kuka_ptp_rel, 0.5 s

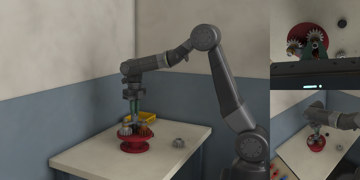R joints 5 33 71 0 76 -157, 584 -110 956, 0 0 -100, -46 -89 0, 16. Torso joints 349. Base. Camera 103 1085 1347, 36 -91 -21, -93 -37 -1

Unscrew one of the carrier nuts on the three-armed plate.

PTP_REL {A1 0.01, A2 0.00, A3 0.00, A4 0.01, A5 0.00, A6 -0.10}
GRIP(26.7)
